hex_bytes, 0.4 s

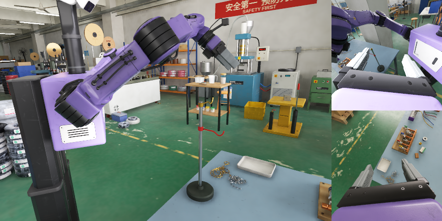R 252 41 774, 68 72 -15, -9 -12 -99, 81. L -37 -27 941, -4 26 -97, -92 35 14, 94. Camera 494, -1 26 96, 100 4 0

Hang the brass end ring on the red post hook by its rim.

6BD4C9A145F87D5ADF393800800800800800800000
